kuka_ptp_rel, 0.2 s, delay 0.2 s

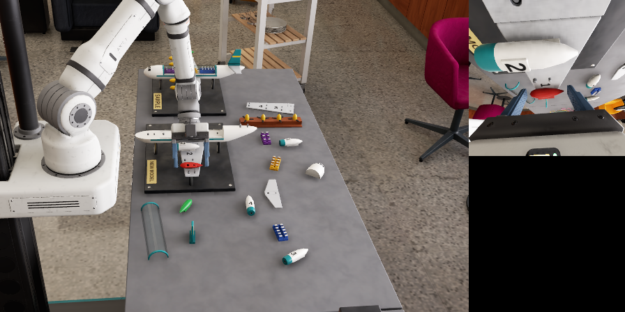R joints -41 45 123 -42 48 168, 381 132 90, 1 -64 -77, 100 2 0, 82. Torso joints 592. Base. Camera 288 -1293 1073, 13 82 -55, 99 -12 5

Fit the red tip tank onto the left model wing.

PTP_REL {A1 0.01, A2 0.06, A3 -0.02, A4 -0.01, A5 -0.01, A6 0.01}
GRIP(71.5)
